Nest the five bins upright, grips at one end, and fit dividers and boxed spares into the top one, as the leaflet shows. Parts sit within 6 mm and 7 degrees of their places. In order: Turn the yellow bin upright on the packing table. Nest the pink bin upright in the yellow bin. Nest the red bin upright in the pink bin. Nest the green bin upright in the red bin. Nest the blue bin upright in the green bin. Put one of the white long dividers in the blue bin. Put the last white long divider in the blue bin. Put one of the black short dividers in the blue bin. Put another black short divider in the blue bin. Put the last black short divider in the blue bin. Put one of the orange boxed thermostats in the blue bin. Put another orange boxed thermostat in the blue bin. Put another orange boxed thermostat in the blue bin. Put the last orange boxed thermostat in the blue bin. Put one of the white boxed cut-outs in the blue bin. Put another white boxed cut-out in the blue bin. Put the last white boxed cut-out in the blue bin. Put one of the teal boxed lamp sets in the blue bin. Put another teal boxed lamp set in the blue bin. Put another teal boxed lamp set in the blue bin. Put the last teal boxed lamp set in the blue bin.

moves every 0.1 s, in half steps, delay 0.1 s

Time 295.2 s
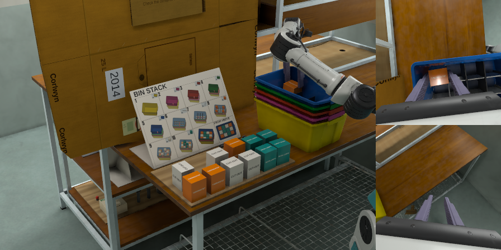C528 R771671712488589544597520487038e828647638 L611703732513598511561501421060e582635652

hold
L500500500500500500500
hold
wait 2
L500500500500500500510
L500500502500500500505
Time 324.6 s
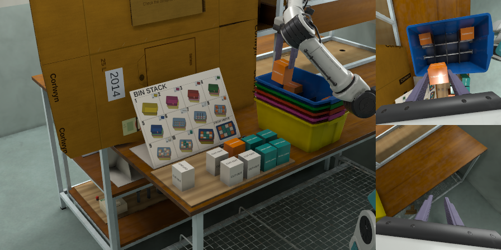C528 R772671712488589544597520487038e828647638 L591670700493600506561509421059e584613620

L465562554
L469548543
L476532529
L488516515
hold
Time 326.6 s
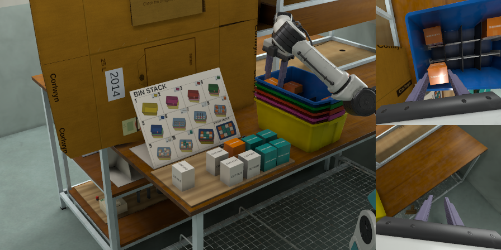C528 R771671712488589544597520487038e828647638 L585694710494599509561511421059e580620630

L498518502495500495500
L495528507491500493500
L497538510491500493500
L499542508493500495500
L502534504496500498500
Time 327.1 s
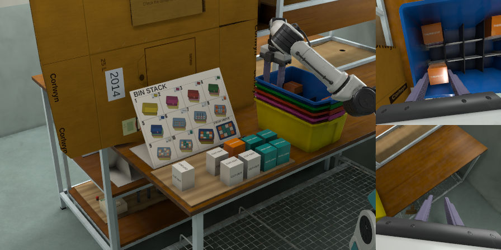C528 R771671713488589544597520487038e828647638 L584702712499600502561502421059e579623635

L502524502498500498500
L502512500
hold
hold
L500502500500500500510
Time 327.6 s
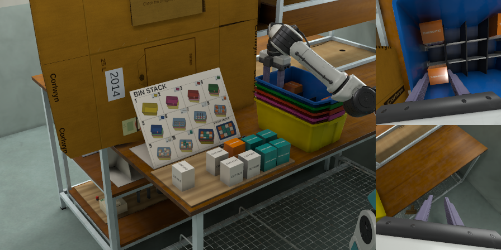C528 R771671712488589544597520487038e828647638 L584706712500600500561501421059e579625638

L500502500500500500505
hold
hold
L500498500
L500478500
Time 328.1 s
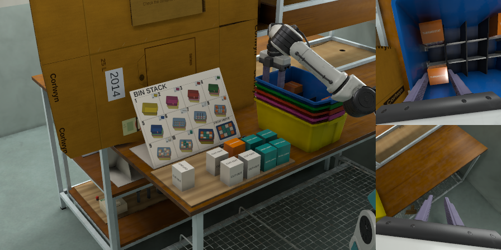C528 R771671712488589544597520487038e828647638 L584706712500600500561500421064e579625638

L504456496
L516432480
L521418458500500500504
L494428427
L461450403
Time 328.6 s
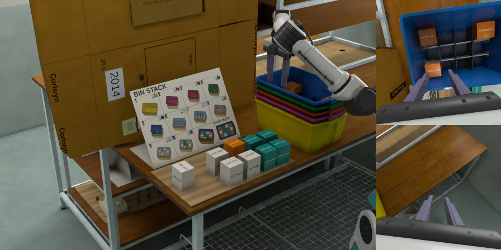C528 R772671713488589544597520487038e828647638 L587690705500600501561501421064e580620632

L430474391
L412494389498502500500e443568399
L415504397e452578414
L424508407496502500500e472562426
L430514413e490540430
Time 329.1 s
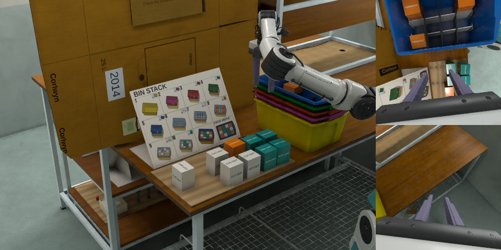C528 R771671712488589544597520487038e828647638 L567685677501600502560502420068e567633604

L431532417496502502500e498530431
L435548422496502502500e510512431
L436574424496502502500e524488434
L440600429e525490442
L449602438498502502500
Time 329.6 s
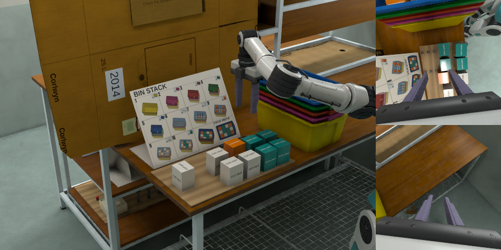C528 R772671712488589544597520487038e828647638 L549699655501600501559500419068e568639584

L458590449
L470568462
L481544476
L489522489
hold
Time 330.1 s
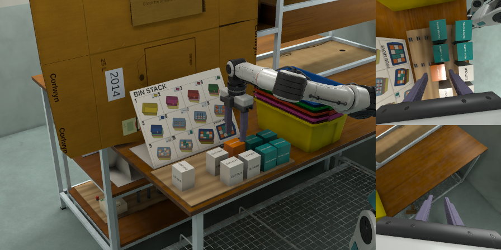C528 R771671712488589544597520487038e828647638 L540719644501600500558500419068e571640577

hold
L500500500
hold
L500510500
L500520500500502500500
L500526500
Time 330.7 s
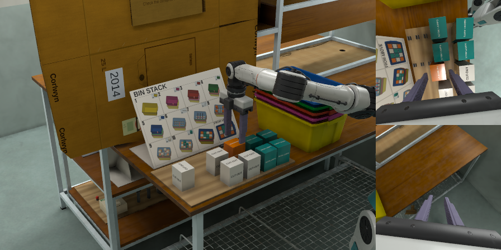C528 R771671712488589544597520487038e828647638 L540721644500600500558500419068e571640577

L498528502
L498526502
L500522500
L500512500
L500504500
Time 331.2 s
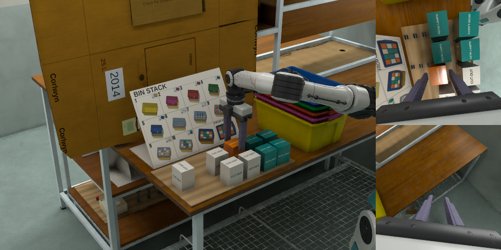C528 R771671712488589544597520487038e828647638 L540727644500600500558500418068e570642578

hold
L500500500500500502494
hold
hold
hold
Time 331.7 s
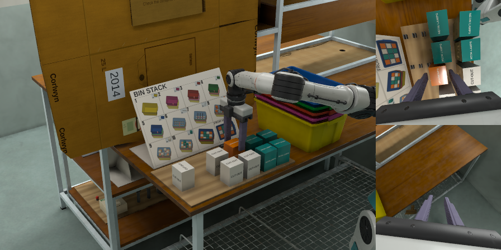C528 R771671712488589544597520487038e828647638 L540728644499600500558500418063e570642578

L500500498500500498494
hold
L500500500500500500494
hold
L500500500500500500494
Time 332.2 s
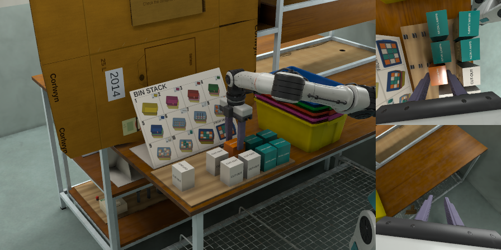C528 R771671712488589544597520487038e828647638 L540728644500600500557500418052e570642578

hold
L498500500
L493496495
L487496492
L489500493
L493504495
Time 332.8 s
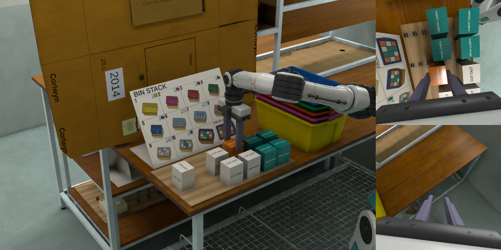C528 R771671712488589544597520487038e828647638 L538727643500600500558500418052e570642578

L496502498
hold
hold
L500500500500500500516
hold
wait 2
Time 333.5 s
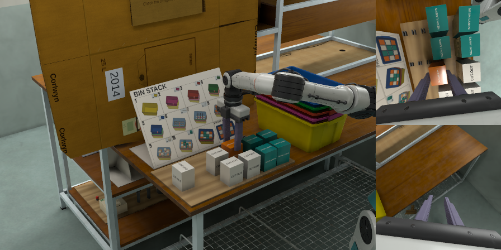C528 R771671712488589544597520487038e828647638 L537728643500600500558500418053e570642577

hold
hold
L500494500
L500476500
L500462500498506502500
L500466498498522502503
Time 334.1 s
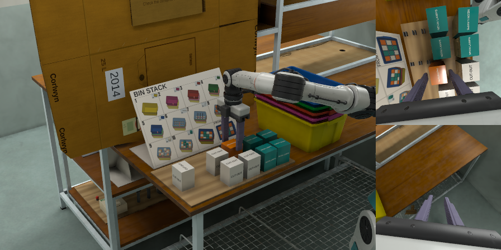C528 R771671712488589544597520487038e828647638 L537725643500600500557500418068e570641577

L500478500500542500500
L500490500500566498500
L500496500500582500500
L500498502500590500500
L500498500498594500500
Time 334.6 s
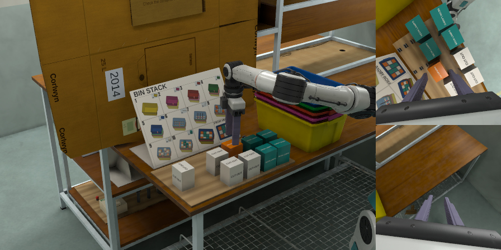C528 R771671712488589544597520487038e828647638 L537720643499600500512500401071e571642576

L500496500498594500500
L500496500500588500500e494518497
L500498500500576500500
L500500500500560500500
L500500500500542500500
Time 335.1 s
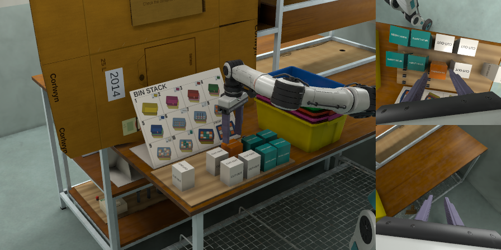C528 R771671712488589544597520487038e828647638 L537719643500600500434500425071e570646575

L500498500500526500500
L500498500498512500500
L500500500
hold
hold
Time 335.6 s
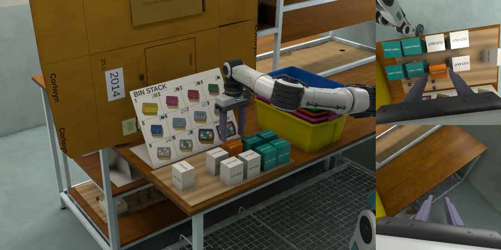C528 R771671712488589544597520487038e828647638 L537719643500600499418500442071e569647575

L500516500502498500500
L502534500
L502538500
L500532500
L500518500
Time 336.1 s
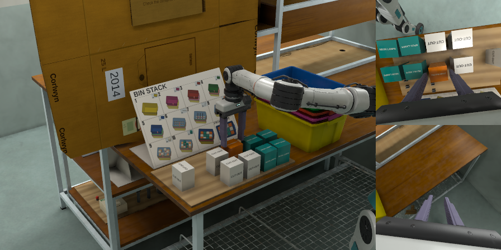C528 R771671712488589544597520487038e828647638 L538724643500600500419500442071e569647575

L500506500500500500494
hold
L500500500
hold
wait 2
L500500500500500500494
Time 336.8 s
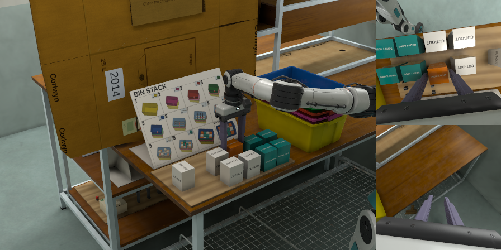C528 R771671712488589544597520487038e828647638 L538727643500600500419500442064e569647575

hold
L500500500500500500494
hold
L500496500500500500494
L500478500
L500454500
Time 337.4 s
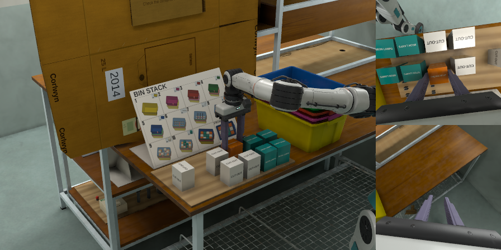C528 R771671712488589544597520487038e828647638 L538726643500600500419500442059e569647575

L500426500
L504404502500496500500
L523400513500482500500e499492508
L543406527498464500500
L565412546496444500500
